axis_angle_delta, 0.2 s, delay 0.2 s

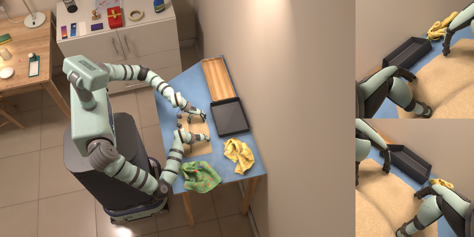R 498 -80 15, 0 21 -98, 100 -6 -2, 81, tips 12 -7 104, 18 85 105, 3 89 105. L 514 46 14, -3 -20 -98, -100 6 2, 70, tips 12 1 105, 18 -81 106, 4 -83 104. Base. Camera 356 -901 1616, 3 53 -85, 98 -20 -9

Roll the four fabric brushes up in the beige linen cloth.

right position: -0.4 0.0 -0.2; rotation: 0.19 0.98 0.00 0.5; thumb: 0.1 -0.5 -0.1; index: 0.0 0.4 -0.1; middle: -0.1 1.2 -0.2
left position: -0.4 0.0 -0.2; rotation: -0.04 1.00 -0.03 0.4; gripper: 8.1; thumb: 0.1 0.9 -0.2; index: 0.0 -0.8 -0.2; middle: 0.0 -1.1 0.0
base: 0.0 0.0 0.0
